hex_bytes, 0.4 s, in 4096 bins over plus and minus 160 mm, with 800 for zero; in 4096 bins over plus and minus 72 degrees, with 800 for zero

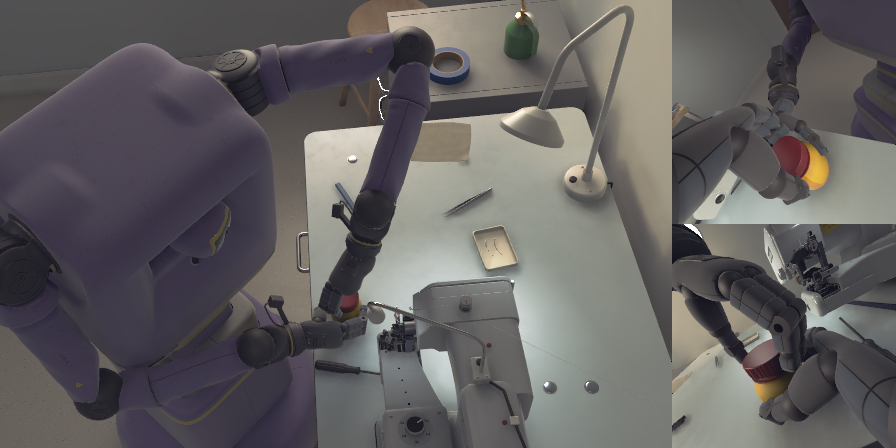R -82 1319 781, 41 39 82, 90 -1 -44, 54, tips 17 4 106, 26 74 106, 7 74 106. L -84 1274 783, 0 100 3, 54 -2 84, 62, tips 17 -1 105, 26 -79 106, 7 -79 106. Camera 2111, -6 80 60, 100 8 0

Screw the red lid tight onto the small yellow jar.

80080080180080080087F80080080080080080080080080080B7F680480B7FD5AF406800800800800800800800800800
